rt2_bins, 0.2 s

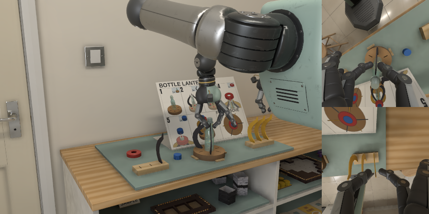R 508 -305 166, -2 -4 -100, 0 -100 4, 15, tips 0 -18 145, 23 101 131, 0 15 147, -23 101 131. L 471 18 151, -6 -9 -99, 59 80 -11, 9, tips 0 14 144, 23 -84 142, 0 -13 146, -23 -84 142. Base. Camera -399 685 458, 86 -46 -22, -47 -88 -1

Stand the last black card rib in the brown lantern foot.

0 128 128 128 128 128 128 225 128 128 128 128 128 128 128 128 128 128 128 128 128 136 151 128 126 84 225 128 127 128 128 121 123 128 128 128 128 123 125 128 128 128
